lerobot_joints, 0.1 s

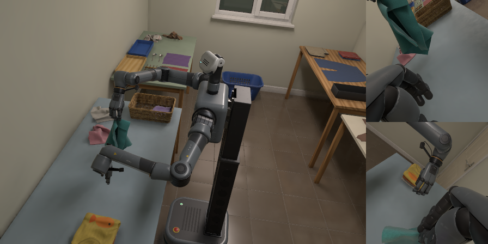R joints 81 32 -54 94 94 -71 -13, 535 123 1153, 1 -1 -100, 4 100 -1, 0, tips 16 40 123, 24 51 125, 6 52 125, -13 47 121. L joints 11 75 -8 96 109 -76 -64, 502 403 973, 0 -1 -100, -30 95 -1, 35, tips 17 -21 123, 26 -73 124, 6 -73 124, -15 -73 121. Torso joints 712. Base. Camera 62 1423 2098, 7 -82 -57, -98 -15 9
{"right_j1.pos": 80.6, "right_j2.pos": 32.3, "right_j3.pos": -54.3, "right_j4.pos": 93.5, "right_j5.pos": 94.3, "right_j6.pos": -71.1, "right_j7.pos": -12.9, "right_grip.pos": 0, "right_thumb_x.pos": 16.0, "right_thumb_y.pos": 39.8, "right_thumb_z.pos": 123.3, "right_index_x.pos": 23.8, "right_index_y.pos": 50.8, "right_index_z.pos": 125.1, "right_middle_x.pos": 5.6, "right_middle_y.pos": 52.3, "right_middle_z.pos": 124.7, "right_ring_x.pos": -12.6, "right_ring_y.pos": 47.3, "right_ring_z.pos": 121.2, "left_j1.pos": 11.3, "left_j2.pos": 74.6, "left_j3.pos": -8.4, "left_j4.pos": 96.0, "left_j5.pos": 108.7, "left_j6.pos": -76.4, "left_j7.pos": -63.8, "left_grip.pos": 37, "left_thumb_x.pos": 16.9, "left_thumb_y.pos": -21.0, "left_thumb_z.pos": 123.2, "left_index_x.pos": 25.9, "left_index_y.pos": -73.2, "left_index_z.pos": 124.3, "left_middle_x.pos": 5.6, "left_middle_y.pos": -72.8, "left_middle_z.pos": 124.5, "left_ring_x.pos": -14.9, "left_ring_y.pos": -72.7, "left_ring_z.pos": 121.1, "t1.pos": 711.8, "forward.pos": 0.0, "left.pos": 0.0, "turn_left.pos": 0.0}

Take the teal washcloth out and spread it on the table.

{"right_j1.pos": 80.6, "right_j2.pos": 32.3, "right_j3.pos": -54.2, "right_j4.pos": 93.6, "right_j5.pos": 94.3, "right_j6.pos": -71.1, "right_j7.pos": -12.9, "right_grip.pos": 0, "right_thumb_x.pos": 21.1, "right_thumb_y.pos": 68.1, "right_thumb_z.pos": 109.5, "right_index_x.pos": 21.9, "right_index_y.pos": 31.9, "right_index_z.pos": 116.4, "right_middle_x.pos": 5.6, "right_middle_y.pos": 42.8, "right_middle_z.pos": 119.8, "right_ring_x.pos": -12.2, "right_ring_y.pos": 47.5, "right_ring_z.pos": 121.3, "left_j1.pos": 11.3, "left_j2.pos": 74.6, "left_j3.pos": -8.4, "left_j4.pos": 96.1, "left_j5.pos": 108.7, "left_j6.pos": -76.4, "left_j7.pos": -63.8, "left_grip.pos": 37, "left_thumb_x.pos": 16.8, "left_thumb_y.pos": -20.7, "left_thumb_z.pos": 123.2, "left_index_x.pos": 25.7, "left_index_y.pos": -73.4, "left_index_z.pos": 124.2, "left_middle_x.pos": 5.6, "left_middle_y.pos": -72.5, "left_middle_z.pos": 124.4, "left_ring_x.pos": -14.8, "left_ring_y.pos": -72.3, "left_ring_z.pos": 120.8, "t1.pos": 711.8, "forward.pos": 0.0, "left.pos": 0.0, "turn_left.pos": 0.0}
